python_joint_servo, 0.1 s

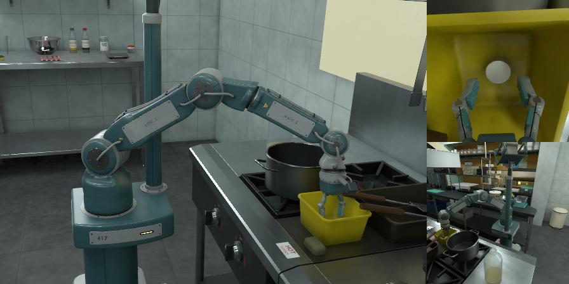R joints -61 48 67 -10 61 -114, 360 562 907, 17 0 -99, 0 -100 0, 46. Base. Camera 1275 -85 1487, -89 30 -34, 30 95 3
arm.servo_j([-1.071, 0.842, 1.162, -0.173, 1.058, -1.991])
arm.gripper.move(0.046)
base.move(0.000, 0.000, 0.000)

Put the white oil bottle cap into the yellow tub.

arm.servo_j([-1.070, 0.795, 1.118, -0.166, 1.147, -2.008])
